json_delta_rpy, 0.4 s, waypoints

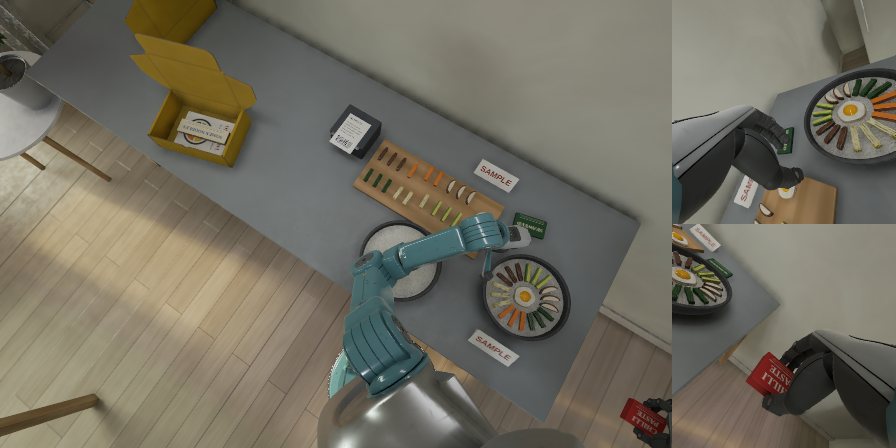R 466 -236 148, 5 2 -100, 93 37 5, 46, tips 15 14 124, 21 74 125, 4 75 125. L 464 235 148, 5 -2 -100, -93 37 -5, 42, tips 15 -19 124, 21 -75 125, 4 -76 125. Base. Camera 48 292 1066, 11 24 -96, 83 -56 -5

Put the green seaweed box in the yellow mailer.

{"right": {"position": {"x": 0.7, "y": 1.2, "z": 0.9}, "rotation": {"roll": -0.2, "pitch": 0.1, "yaw": 0.0}, "grip": 0.32, "thumb": {"thumb_x": 0.2, "thumb_y": 6.7, "thumb_z": -0.6}, "index": {"index_x": -0.1, "index_y": -4.5, "index_z": -0.7}, "middle": {"middle_x": 0.1, "middle_y": -2.8, "middle_z": -0.6}}, "left": {"position": {"x": -0.2, "y": 1.1, "z": -0.4}, "rotation": {"roll": -0.1, "pitch": -0.1, "yaw": -0.3}, "thumb": {"thumb_x": 0.0, "thumb_y": -0.4, "thumb_z": 0.8}, "index": {"index_x": 0.0, "index_y": -0.7, "index_z": 0.0}}, "base": {"forward": 0.0, "left": -2.0, "turn_left": -1.2}}
